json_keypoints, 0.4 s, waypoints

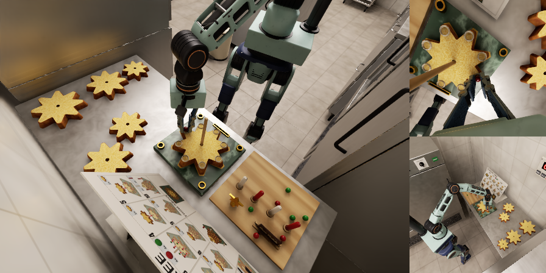R 589 -145 76, 0 0 -100, 50 -87 0, 15. Base. Camera 949 21 608, -55 -14 -82, -40 91 11
{"arm": {"points": [588.4, -145.0, 195.6, 580.1, -129.8, 75.6, 597.5, -159.8, 75.6]}, "base": [0.0, 0.0, 0.000]}

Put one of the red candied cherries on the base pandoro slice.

{"arm": {"points": [588.3, -145.1, 193.6, 580.3, -129.9, 73.6, 597.5, -159.7, 73.6]}}
